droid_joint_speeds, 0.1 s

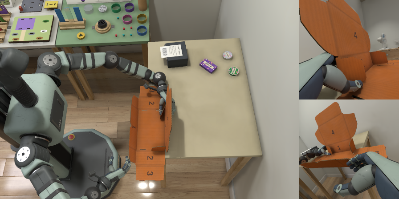R joints 106 51 -7 128 -67 -1 -40, 367 -153 843, 3 95 -31, 100 -3 0, 55, tips 13 6 105, 17 73 106, 3 73 105, -10 74 102. L joints 67 26 66 40 -49 -53 -34, 583 77 827, -20 -85 -48, -67 48 -56, 34, tips 15 -16 105, 18 -63 106, 4 -62 105, -10 -57 102. Torso joints 657. Base. Camera 576 -541 2155, -5 47 -88, 100 -1 -5

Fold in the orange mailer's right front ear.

[0.04, -0.16, 0.23, -0.36, 0.13, 0.09, 0.48, 0.32, 0.000, 0.000, 0.000, 0.000, 0.000, 0.000, 0.000, 0.000, 0.000, 0.000, 0.000, 0.000, 0.00, 0.00, 0.00, 0.00, 0.00, 0.00, 0.00, 0.59, 0.000, 0.000, 0.000, 0.000, 0.000, 0.000, 0.000, 0.000, 0.000, 0.000, 0.000, 0.000, -0.001, 0.000, 0.000, 0.00]
